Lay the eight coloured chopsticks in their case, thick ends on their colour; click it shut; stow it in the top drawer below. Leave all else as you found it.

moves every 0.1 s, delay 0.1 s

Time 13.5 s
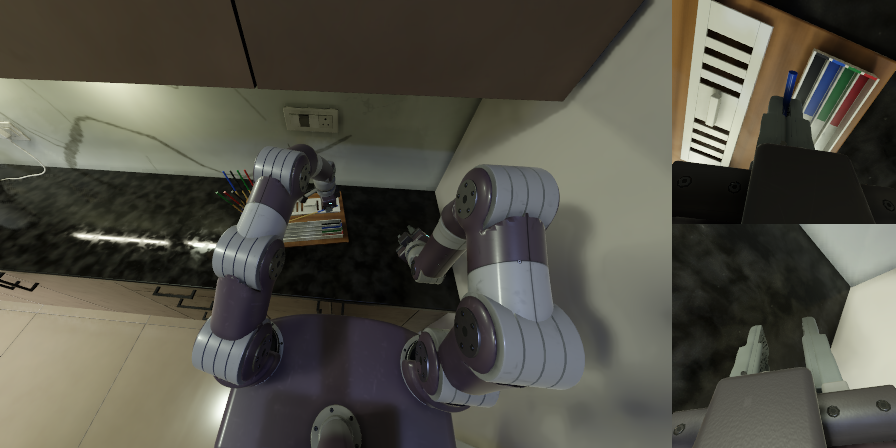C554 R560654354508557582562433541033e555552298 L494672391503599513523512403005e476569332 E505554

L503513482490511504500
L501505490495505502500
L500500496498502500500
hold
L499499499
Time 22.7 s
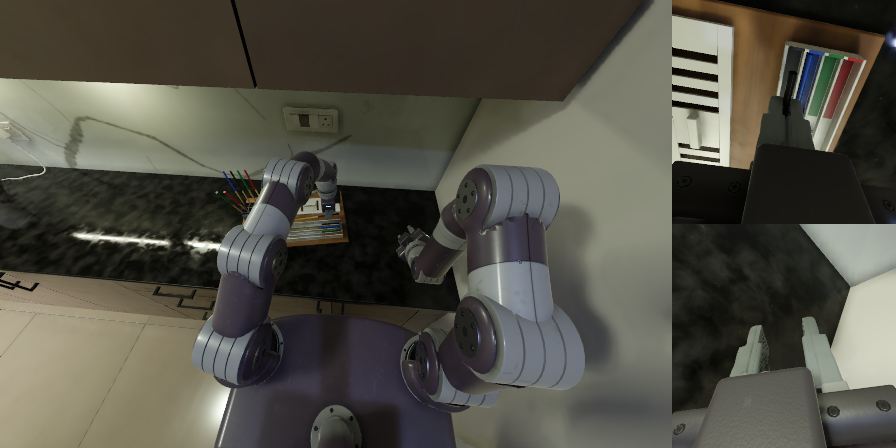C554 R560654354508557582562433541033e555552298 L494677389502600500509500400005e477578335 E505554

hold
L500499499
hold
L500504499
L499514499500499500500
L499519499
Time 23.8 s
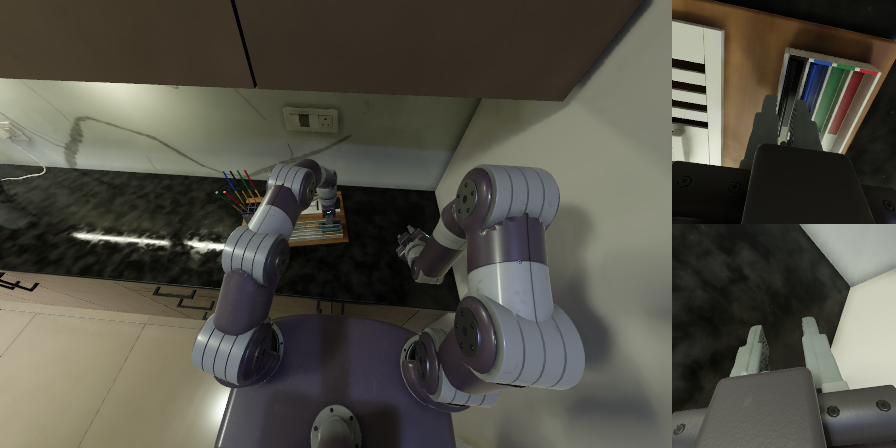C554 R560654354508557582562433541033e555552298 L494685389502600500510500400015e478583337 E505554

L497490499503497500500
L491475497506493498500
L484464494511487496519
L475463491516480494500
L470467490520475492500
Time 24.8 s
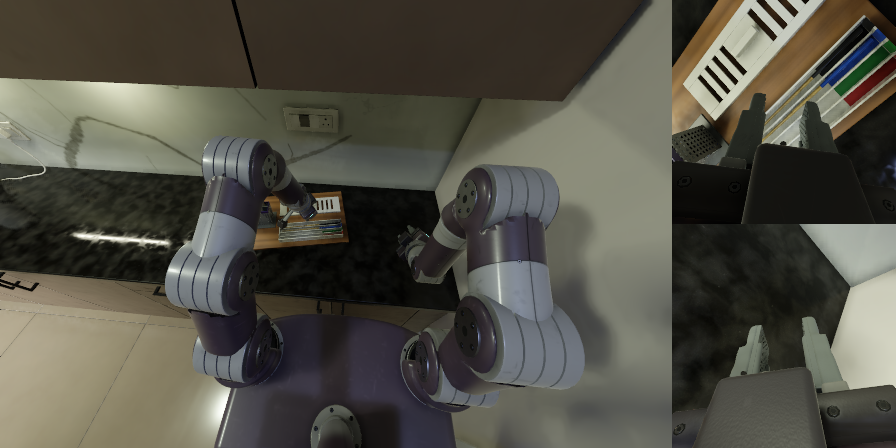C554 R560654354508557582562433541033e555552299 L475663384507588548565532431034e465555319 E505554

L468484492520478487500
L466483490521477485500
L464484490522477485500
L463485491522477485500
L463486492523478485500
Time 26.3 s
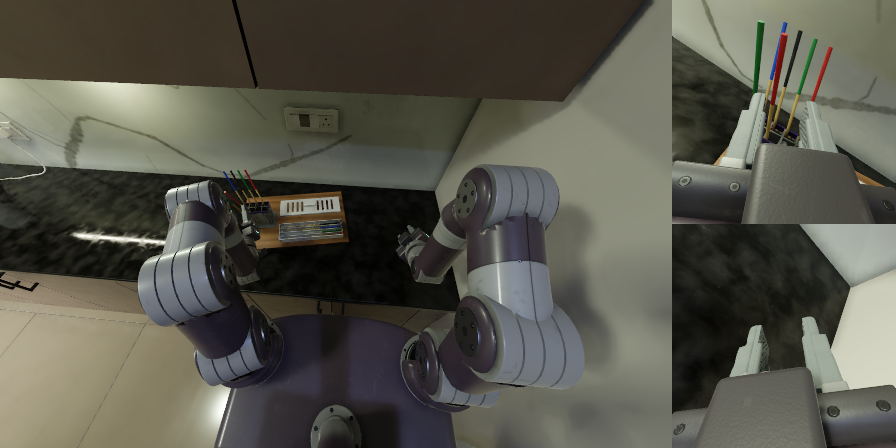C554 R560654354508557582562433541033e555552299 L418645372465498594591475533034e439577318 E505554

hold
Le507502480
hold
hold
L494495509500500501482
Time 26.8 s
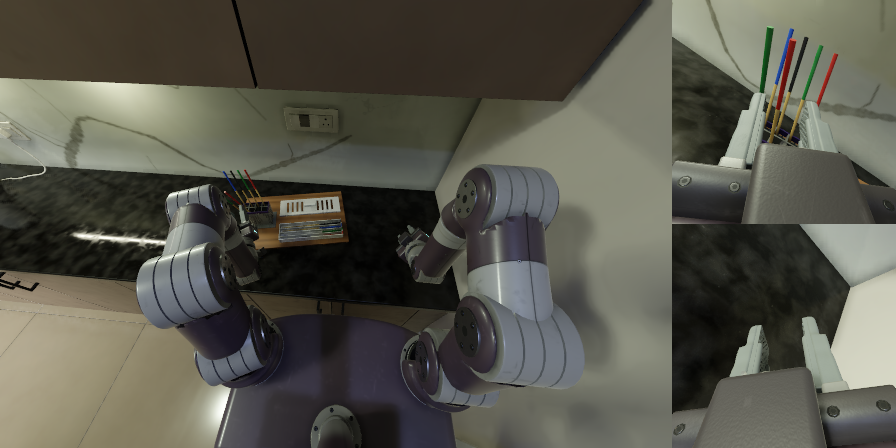C554 R560654354508557582562433541033e555552299 L417645372464497593591475534034e439579317 E505554

L489490518
L488490523501500501500
L490493522
L492496518
L495497512500500500484
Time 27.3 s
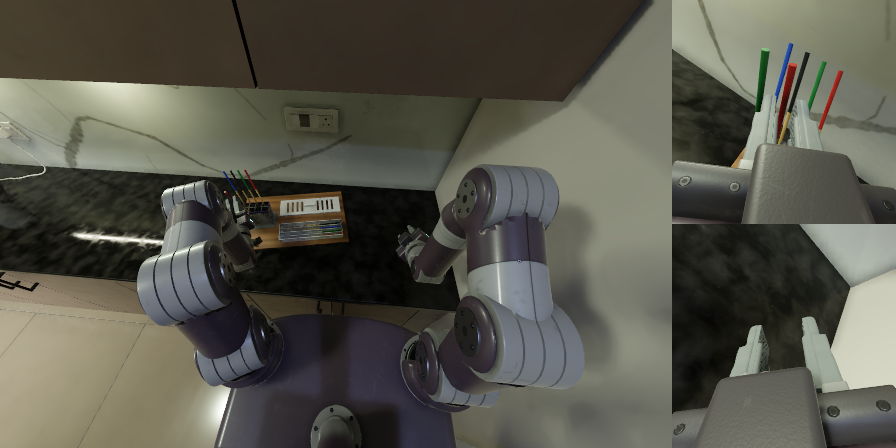C554 R560654354508557582562433541033e555552299 L412642382464495593591476534016e437577318 E505554

L498499505
hold
hold
L499497499
L498482497
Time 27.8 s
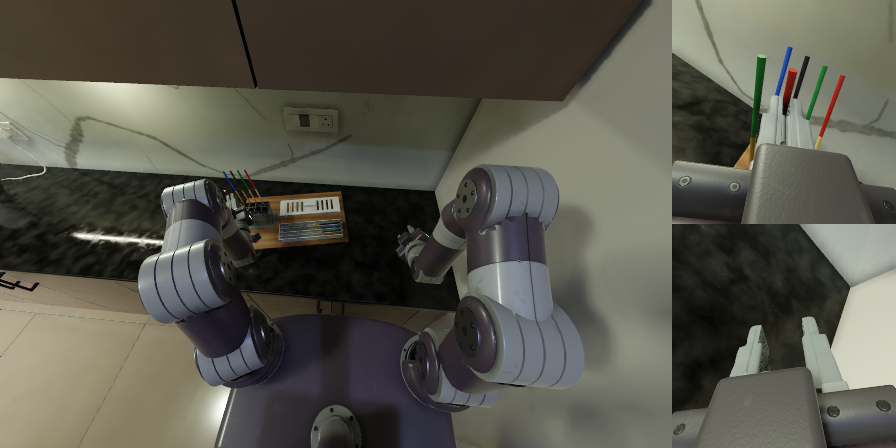C554 R560654354508557582562433541033e555552299 L411642385464495593591476534005e437577319 E505554

L497463495500499500500
L496444492500498501500
L497435494498498501500
L507444511489502504500
L519461530479507508500
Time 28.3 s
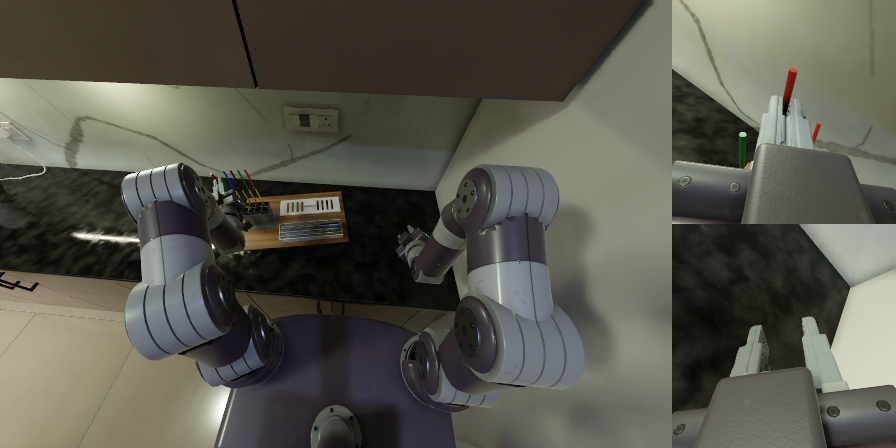C554 R560654354508557582562433541033e555552299 L410619383462498593590478536005e440559308 E505554

L531481538474511511500
L540495535472514512500
L547506529472516512500
L552511523473518512500
L557516516475520513500
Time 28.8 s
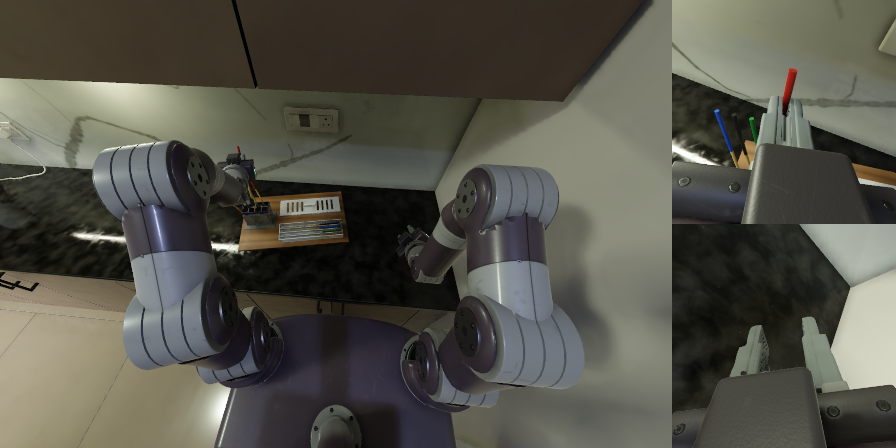C554 R560654354508557582562433541033e555552299 L428614400480535591598510518005e449544300 E505554

L560520509477522513500
L562524503478523513500
L563528497479524513500
L563533491479525513500
L562539486480525513500
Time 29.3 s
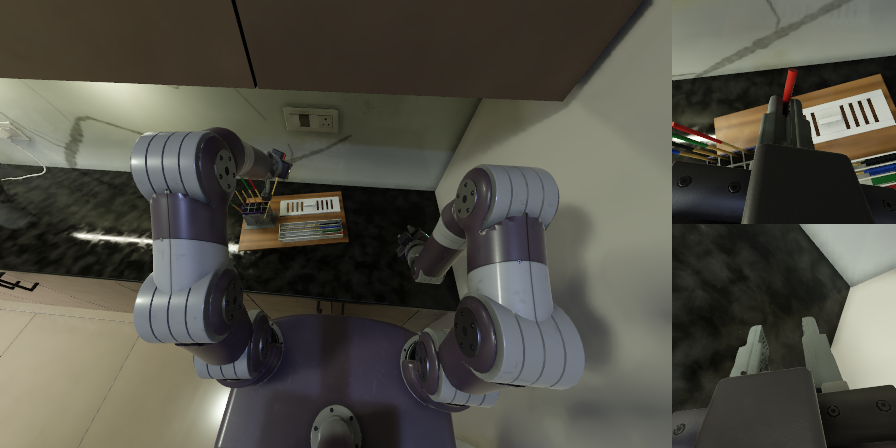C554 R560654354508557582562433541033e555552299 L458626403501567574590531471005e456544305 E505554

L559547481481525513500
L555552477481526512500
L548556474481526512500
L541558472481526512500
L532558470480526511500
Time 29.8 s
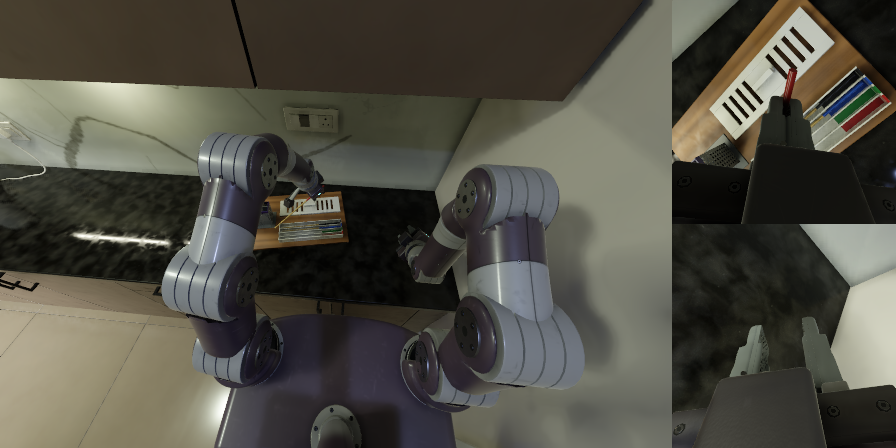C554 R560654354508557582562433541033e555552299 L485651392509589544558531425005e467551315 E505554

L524554469480525510500
L517545469481524509500
L511536469482522507500
L507524474485517505500
L504513481490511504500
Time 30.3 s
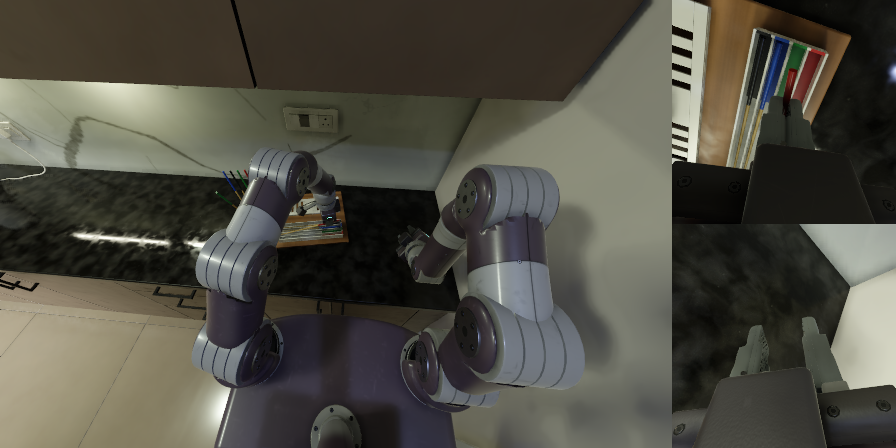C554 R560654354508557582562433541033e554552299 L495675377505600508517507402005e477566326 E505554

L501505490495506502500
L500501496
hold
hold
L500509499500500500500
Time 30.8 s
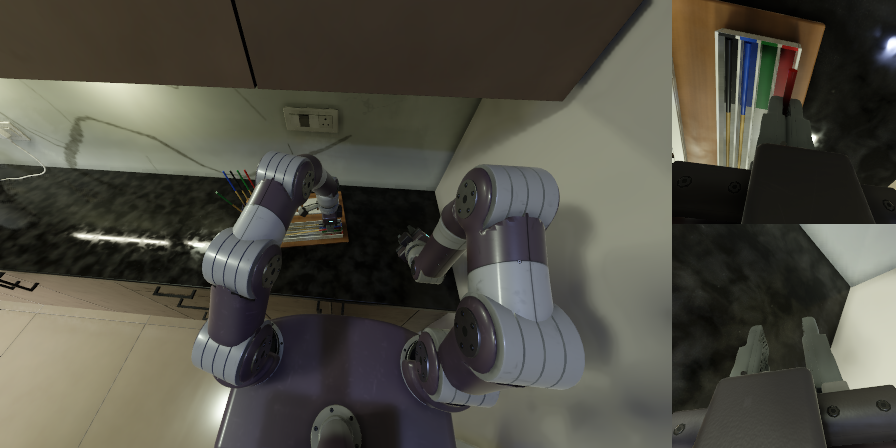C554 R560654354508557582562433541033e555552299 L496677373503600501509500400005e479569328 E505554

L500518499
L499520499500501500500
L499513500500501500510
L500506499
L499499498501499500500
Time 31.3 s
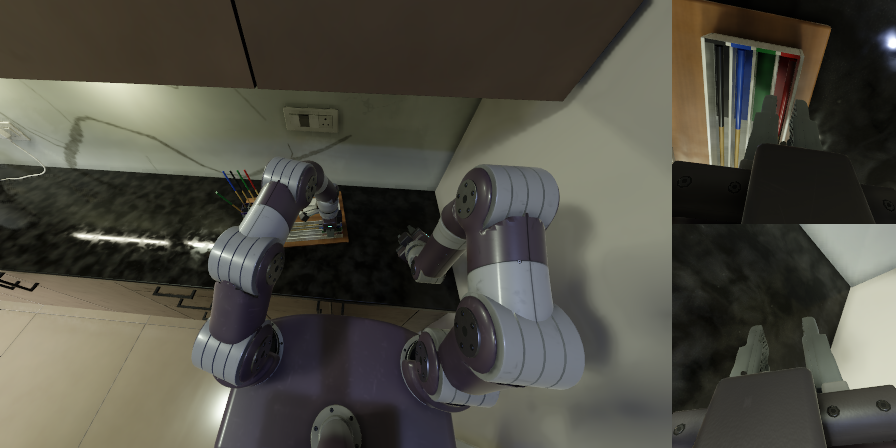C554 R560654354508557582562433541033e555552298 L496685373503600500508499400015e479574330 E505554

L495485498504496499500
L489472499507491498519
L480465498512484495500
L473466497516478493500
L468471497518475492500
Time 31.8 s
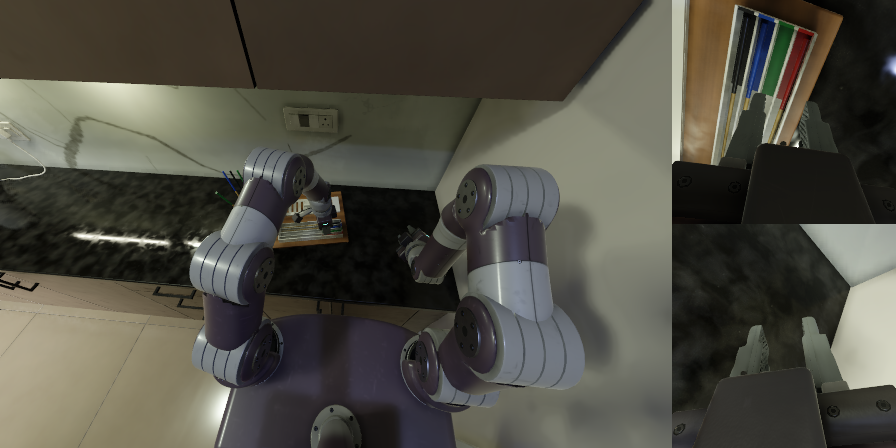C554 R560654354508557582562433541033e554552298 L490674373506599514525512404034e475564325 E505554

L467475497518475492500
L468479497518475491500
L468481498518476490500
L466483498518476489500
L465484498518476488500
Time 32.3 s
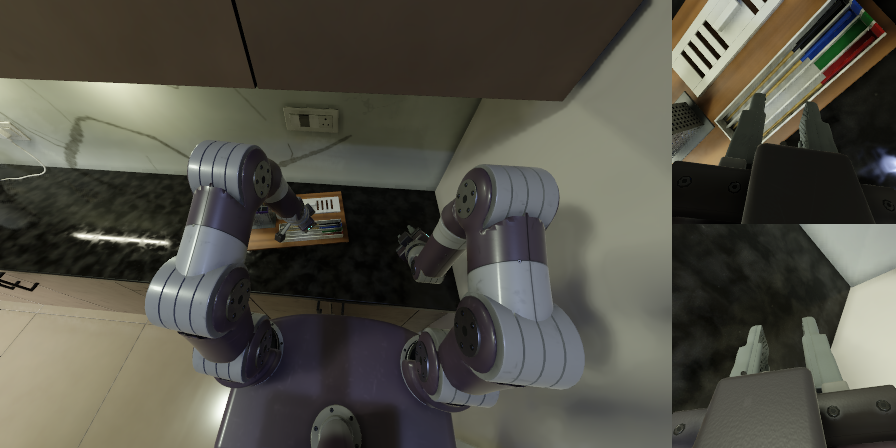C554 R560654354508557582562433541033e555552299 L474662372508587549567531433034e465552312 E505554

L465484498519477488500
L465485498520477488500
L464486498520478487500
L464486498520478487500
L463487498521479487500
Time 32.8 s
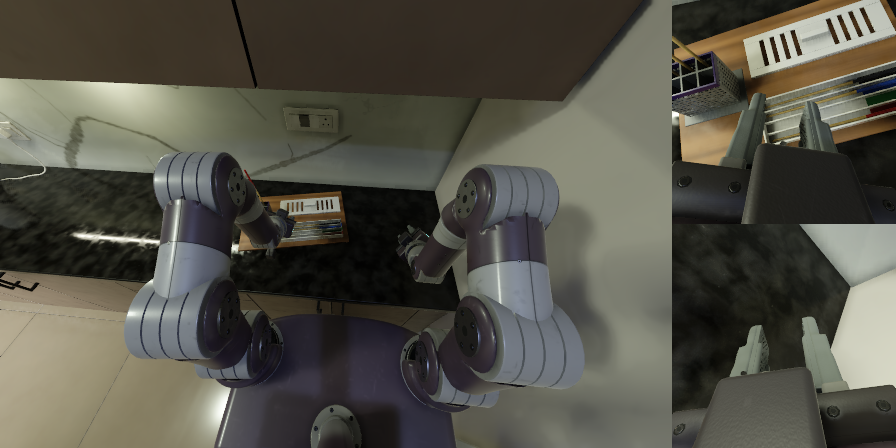C554 R560654354508557582562433541033e555552299 L455655372500564577594527477034e457551306 E505554

L461488498522480487500
L459488498523481487500
L459488499524481487500
L457489499525482487500
L455490499525483488500
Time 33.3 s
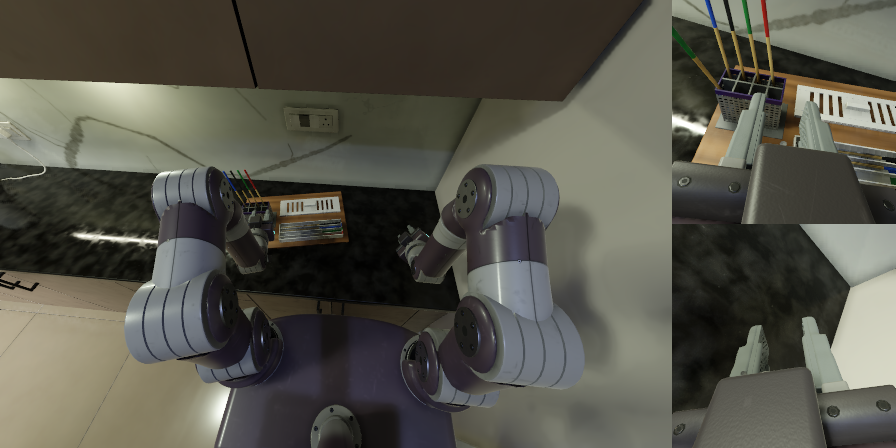C554 R560654354508557582562433541033e555552299 L435649371481532593598504519034e449560309 E505554

L454491500524484490500
L455493500523486491500
L462495500518489493500
L471497500513492496500
L484498500507495499500
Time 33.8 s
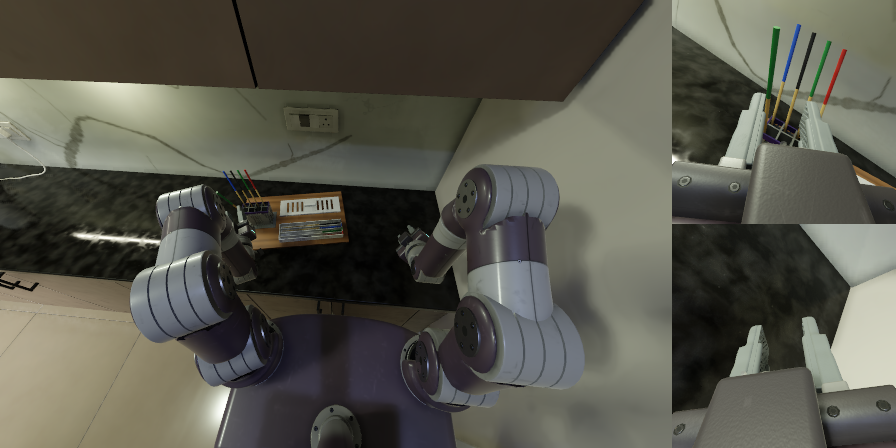C554 R560654354508557582562433541033e555552299 L414645371462501592590477537034e439575313 E505554

L494499500
hold
L501499499500500500500
L500498500500500500482
L495494509
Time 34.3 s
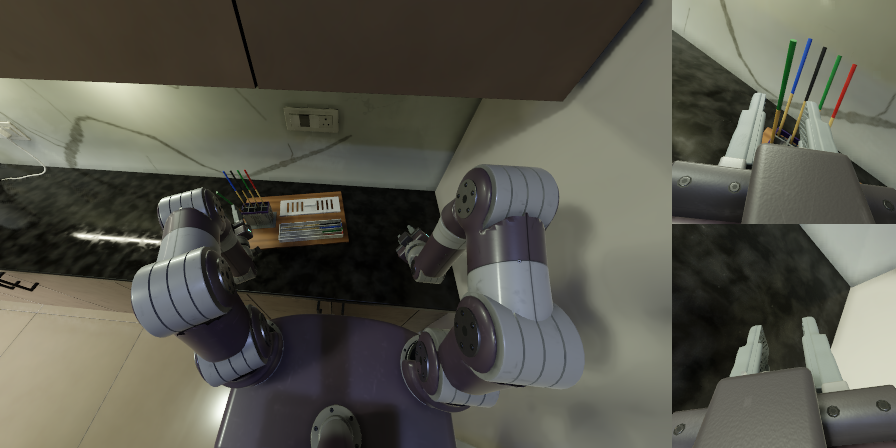C554 R560654354508557582562433541033e555552299 L411645372459498591589474539033e437578314 E505554

L489491518
L487491522
L488494522500500501500
L491497518
L494498512500500500484
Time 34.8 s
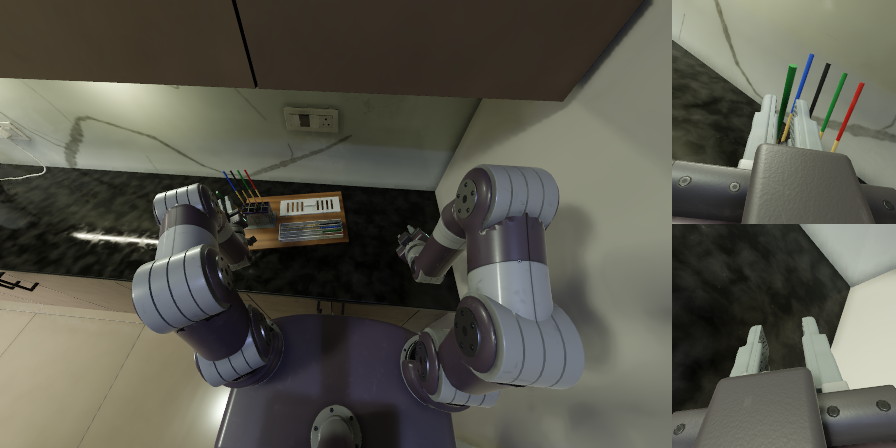C554 R560654354508557582562433541033e555552299 L406642382459497591589475539016e436576315 E505554

L498498505
hold
hold
L500496499
L499483497
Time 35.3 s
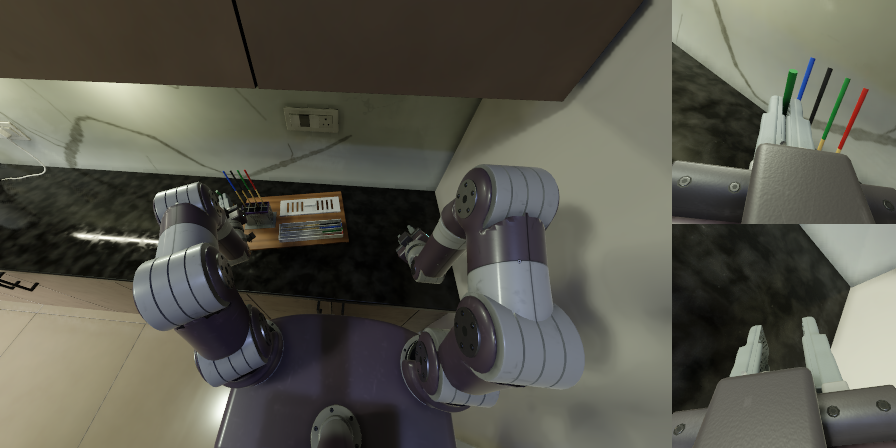C554 R560654354508557582562433541033e555552299 L405642384459497591589475539005e435577316 E505554

L497467495
L496450492500498500500
L496439494499498501500
L504444509491501503500
L514457526483506506500
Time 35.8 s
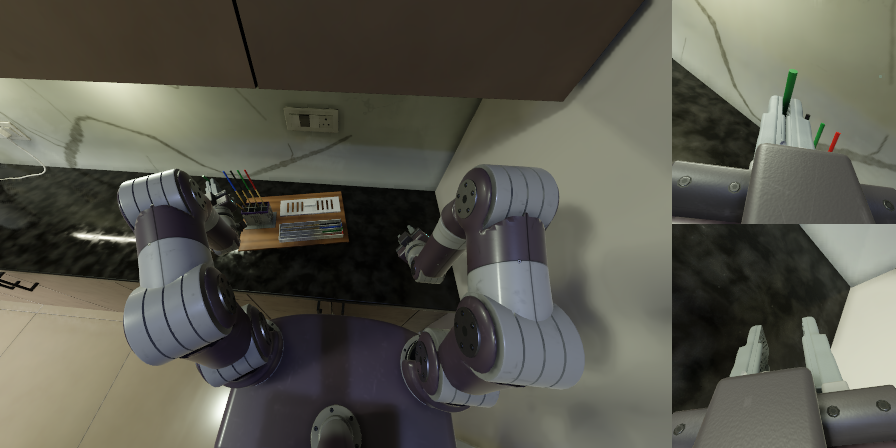C554 R560654354508557582562433541033e555552299 L403620383458499591588476541005e439561307 E505554

L526476536476510508500
L535491537474513510500
L544502534474515511500
L549509529475517511500
L555513523476519511500
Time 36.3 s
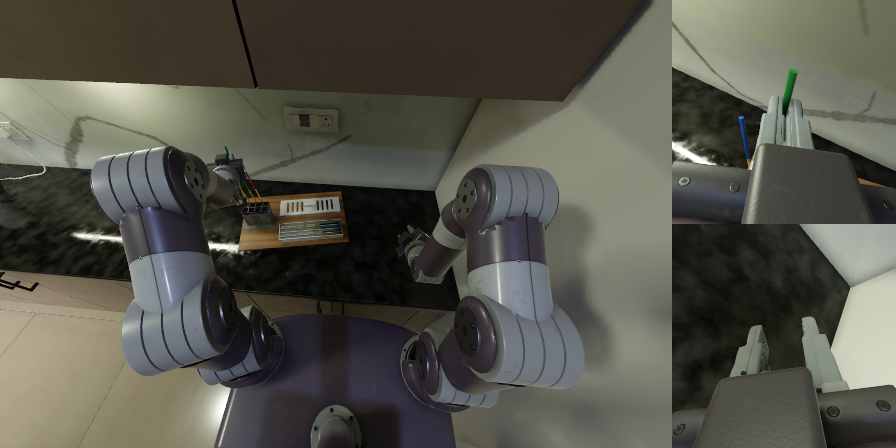C554 R560654354508557582562433541033e555552299 L419613400474532591597506525005e447546300 E505554

L558517518477520511500
L561520512478521511500
L563522507479523511500
L564526500480523511500
L563530495481523512500
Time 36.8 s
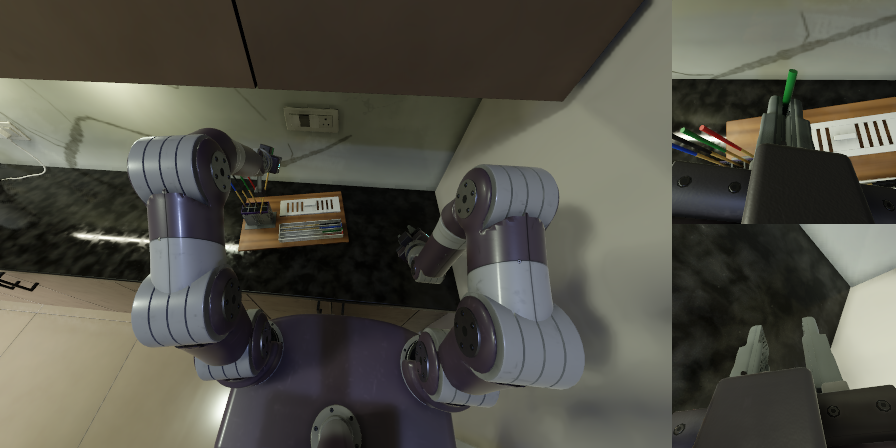C554 R560654354508557582562433541033e555552299 L449623408496563578594528482005e454545306 E505554

L563537490482524512500
L561543486482525511500
L556548481482525511500
L550550478482525511500
L542554475482524511500
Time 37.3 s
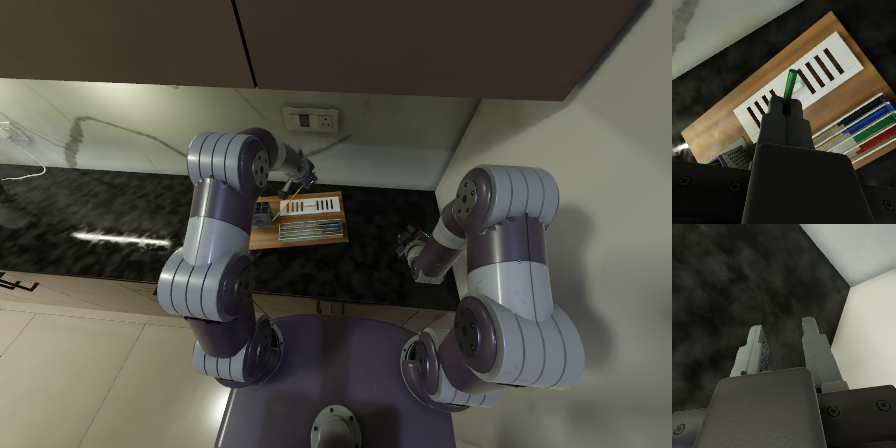C554 R560654354508557582562433541033e555552299 L478643401508585552569533436005e464551315 E505554

L535556474482524511500
L527555472482524511500
L521551470481523510500
L515542470482522509500
L510533471484520507500
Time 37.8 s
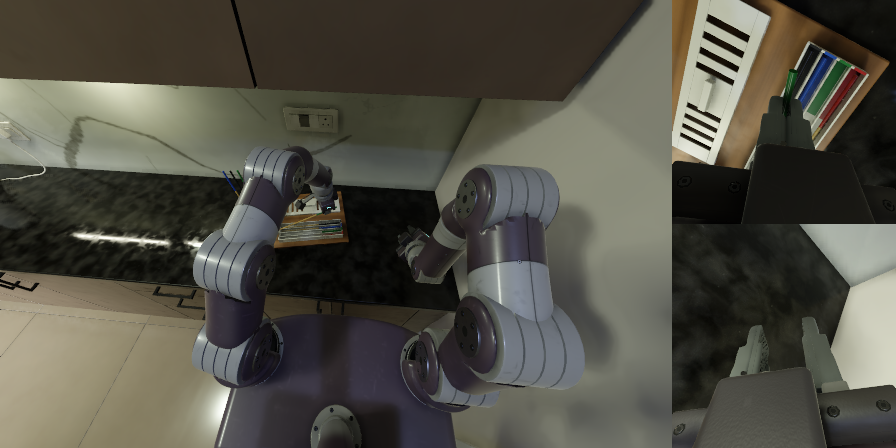C554 R560654354508557582562433541033e555552299 L493671387505598518530515406005e475565326 E505554

L506521476487515505500
L502511482491510504500
L501504490495506502500
L500501496
hold
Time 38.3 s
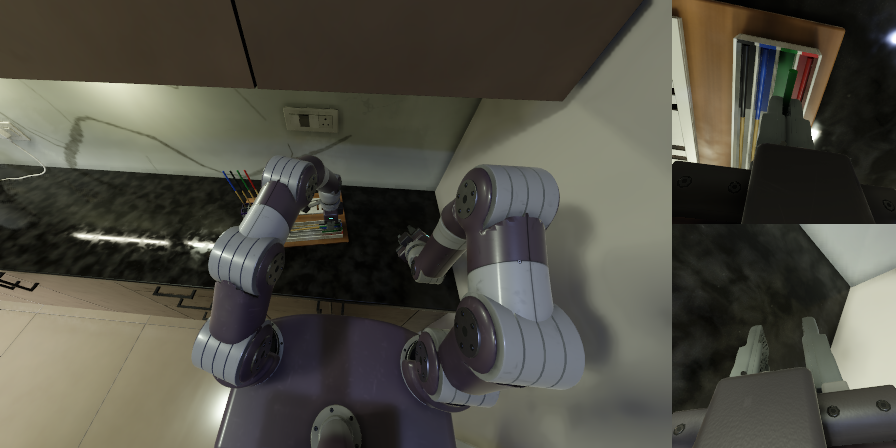C554 R560654354508557582562433541033e555552299 L496679378499600500508500400005e480573330 E505554

hold
hold
hold
L499508499
L499517500
L499518500
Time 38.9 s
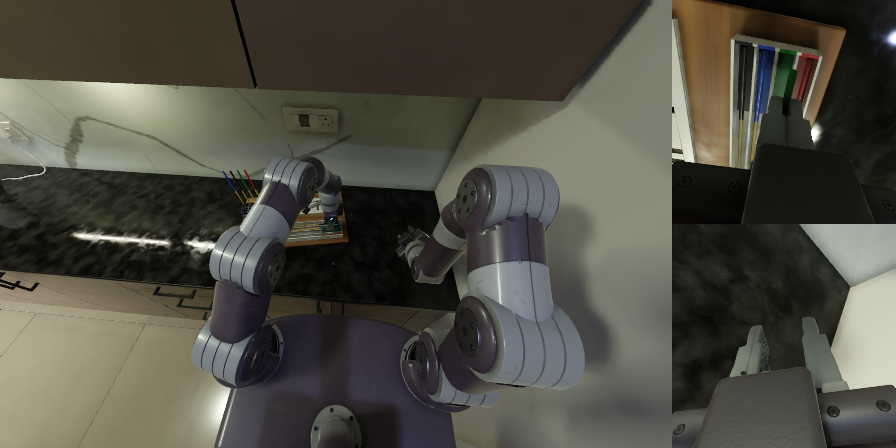C554 R560654354508557582562433541033e555552299 L496681378499600500509500400005e480574331 E505554

L499513499501499500510
L499506499501499500509
L499499498
L495483500503496499500
L489467501506491498520
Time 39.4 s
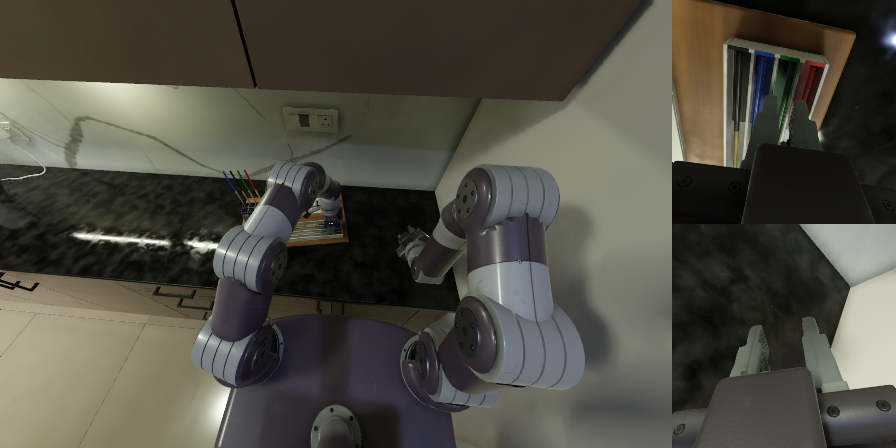C554 R560654354508557582562433541033e555552298 L495685378499600500510500400014e480578332 E505554

L480458503511482495500
L472458503515475493500
L467462504517472491500
L466467504518472490500
L466472505518472490500
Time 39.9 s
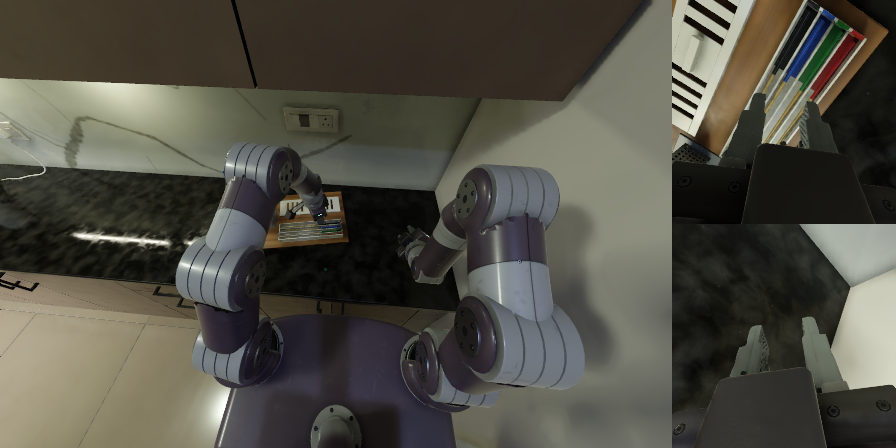C554 R560654354508557582562433541033e555552299 L483666380506596526547520414034e471560322 E505554

L466474505517473489500
L465476506517473488500
L463477506518473488500
L462479506519474487500
L461480506519475486500
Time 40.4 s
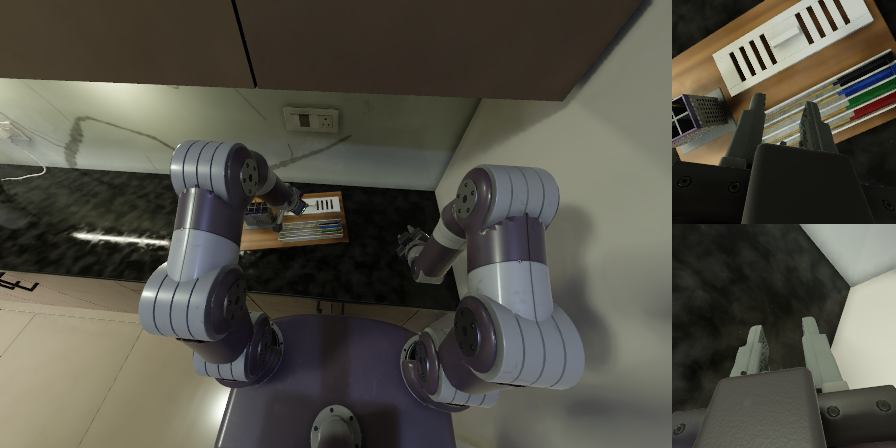C554 R560654354508557582562433541033e555552299 L465653384504582558586527456034e461550310 E505554

L460481507519475486500
L459481508520476486500
L458482509521477485500
L457484509522478485500
L456487510521479486500
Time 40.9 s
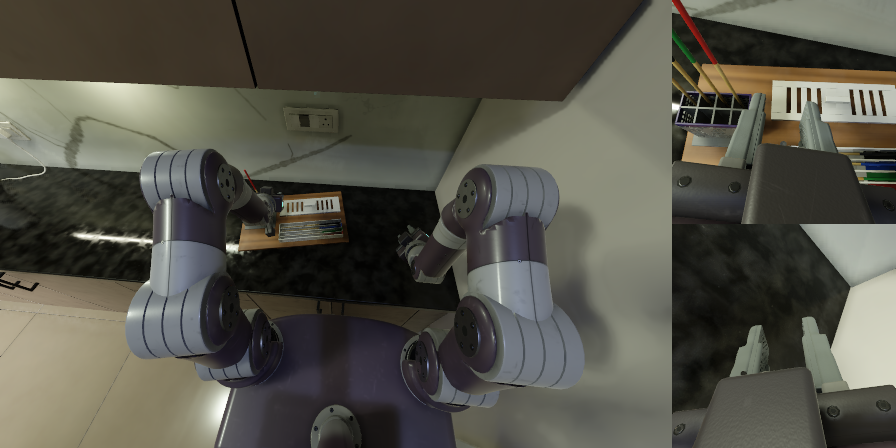C554 R560654354508557582562433541033e555552299 L444644389493556582600508504034e453551306 E505554

L457490511520481487500
L463494510516486490500
L471497508512490494500
L484499504507494497500
hold
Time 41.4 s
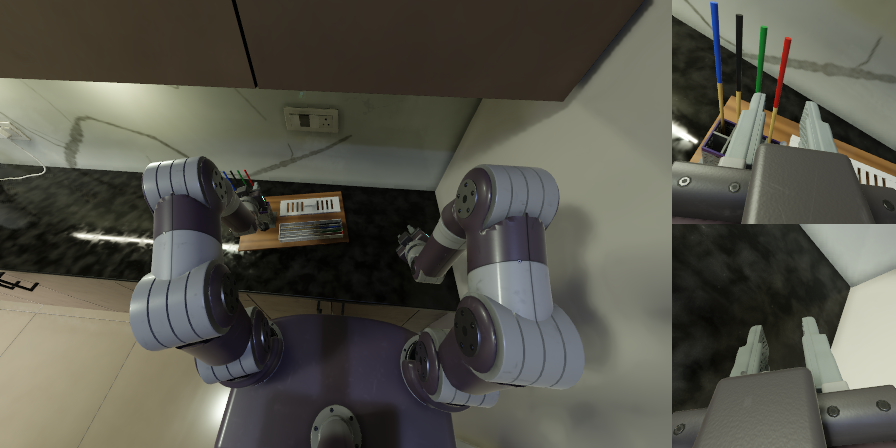C554 R560654354508557582562433541033e555552299 L426640394478534591595484529034e447558311 E505554

hold
hold
hold
L496499511500500501482
L493499522
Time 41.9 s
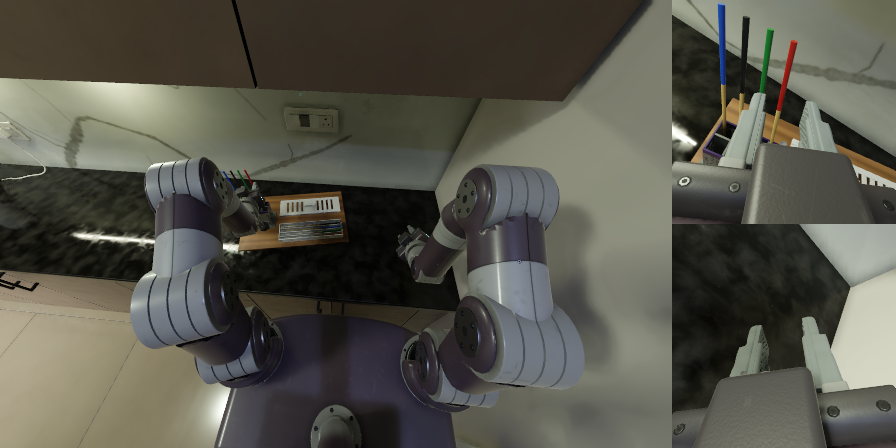C554 R560654354508557582562433541033e555552299 L425641394477533591594484530034e446559312 E505554

L492502526
L494504524500501501500
L495504518
L497503511500500500484
L499501504500500500500
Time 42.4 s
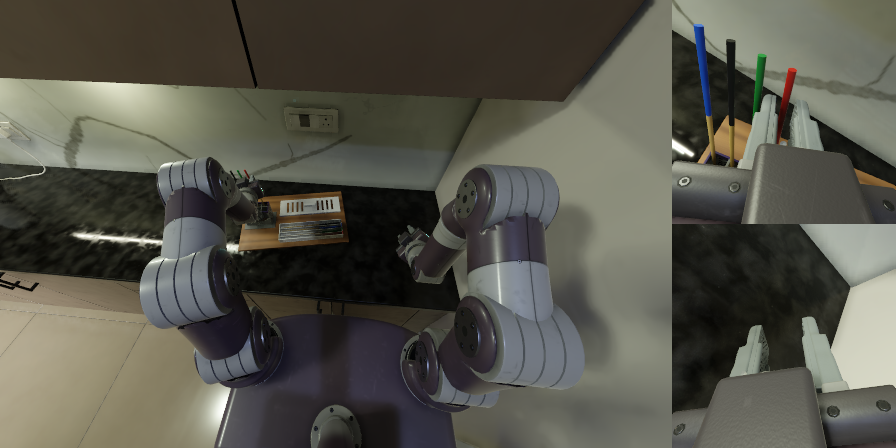C554 R560654354508557582562433541033e555552299 L422642406477533592595485529005e444564318 E505554

hold
L500500499
L499498499
L498483501
L496465502
L494445504500499500500
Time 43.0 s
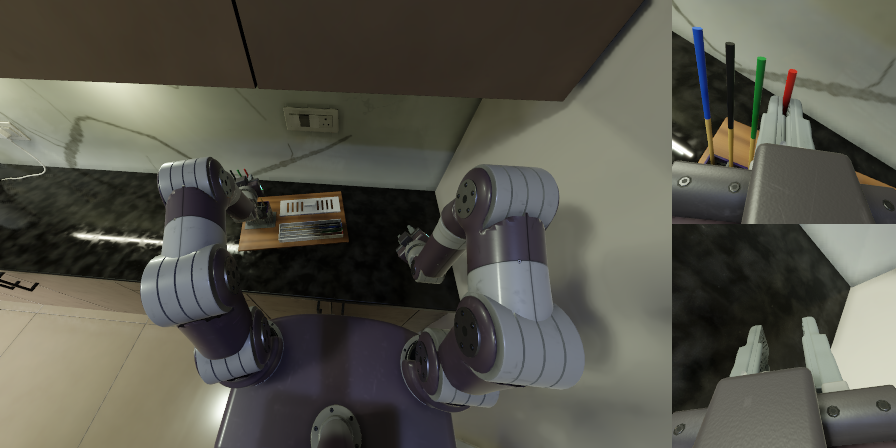C554 R560654354508557582562433541033e555552299 L421640407477533592595485529005e444563317 E505554

L496438506498500501500
L510449514491505505500
L527470522484511510500
L540493523479516513500
L547508517478519514500
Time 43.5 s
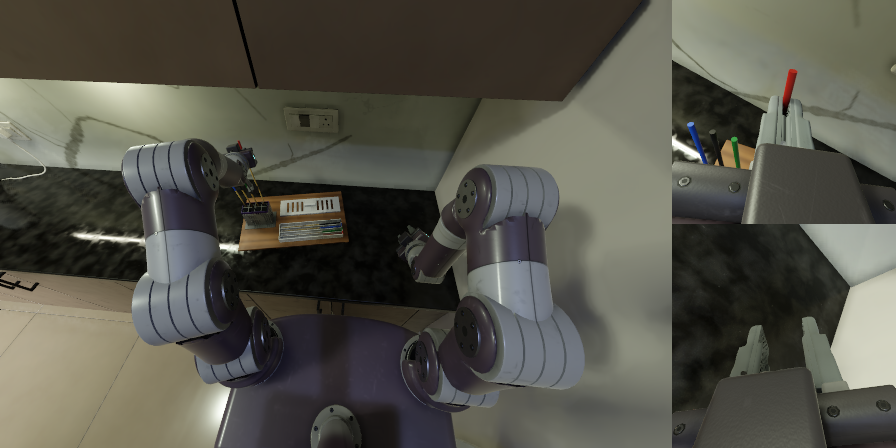C554 R560654355508557582562433541033e555552299 L425617414481542589597495523005e448549310 E505554

L552517507479521514500
L556521497480523514500
L560524489481524513500
L561527483481525513500
L559530477482525512500
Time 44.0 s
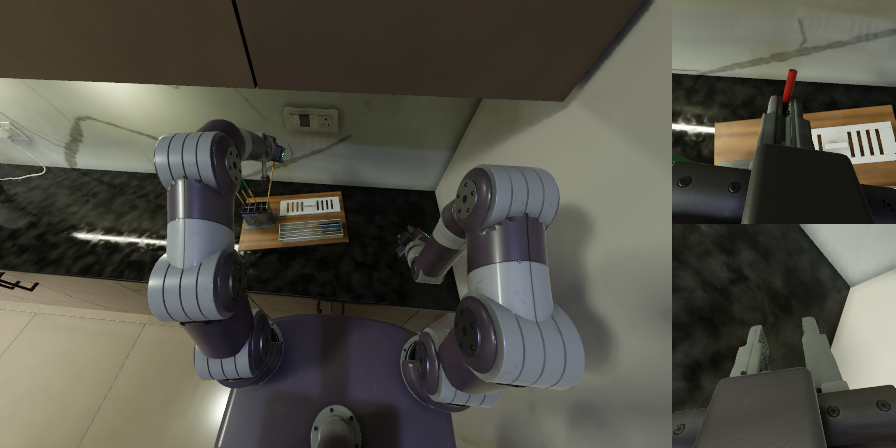C554 R560654354508557582562433541033e555552299 L451625417497570572596522482005e455550315 E505554

L557533472483526512500
L553540467483526511500
L548545465484526510500
L542551463484526510500
L537553463484526510500
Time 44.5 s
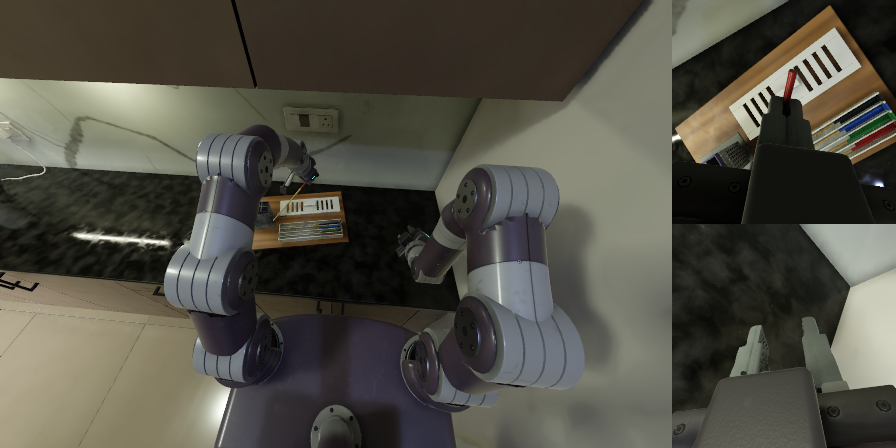C554 R560654354508557582562433541033e555552299 L479644402507589546571528435005e465554319 E505554

L530555463484526509500
L524553463484526508500
L517545463483525507500
L512534466484523506500
L507522472488517505500
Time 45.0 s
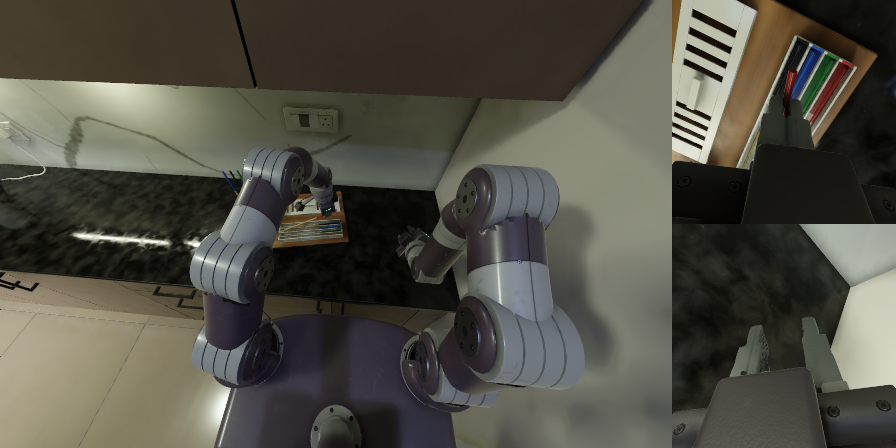C554 R560654354508557582562433541033e554552299 L493670384506599515528512405005e475566326 E505554

L504513480492512503500
L501505488495506501500
hold
L499499499500500500500
hold
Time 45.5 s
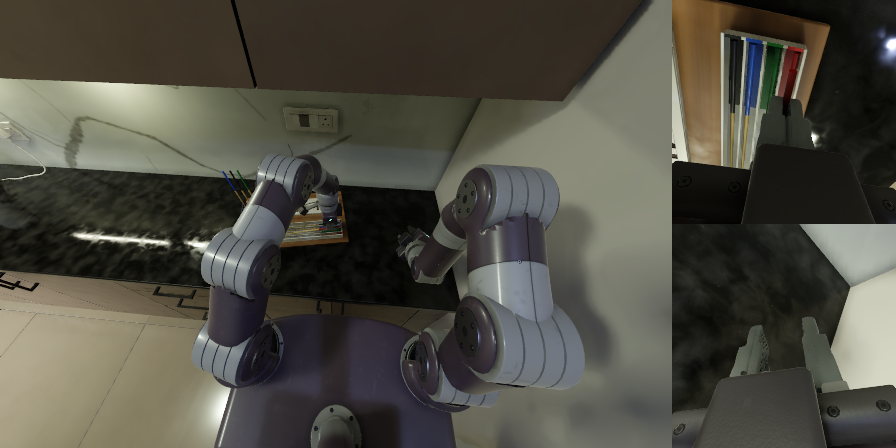C554 R560654354508557582562433541033e555552299 L496677375503600500509500400005e478570328 E505554

L500500500
L501508500
L501517500500501501500
L500518499
L499513499501500500510
